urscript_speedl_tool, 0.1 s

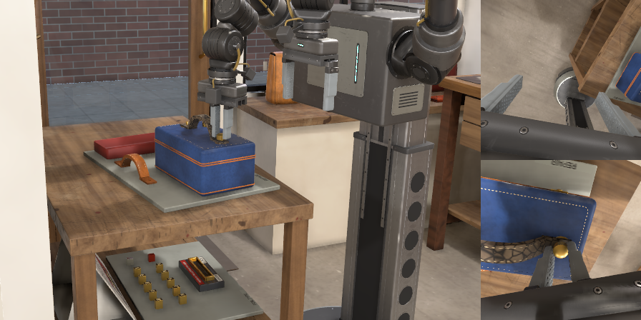R -35 435 1594, 0 100 0, 82 0 -57, 21. L 140 295 1354, 0 100 0, -59 0 81, 110. Base. Camera 586, 1 30 95, 100 -2 0

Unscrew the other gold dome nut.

speedl(in_tool([0.000, 0.000, 0.000, -0.01, 0.00, -2.09]), a=5) # right
rq_move(226) # right
speedl(in_tool([0.000, 0.000, 0.000, 0.00, 0.00, 0.00]), a=5) # left
rq_move(0) # left
set_base([0.000, 0.000, 0.00])
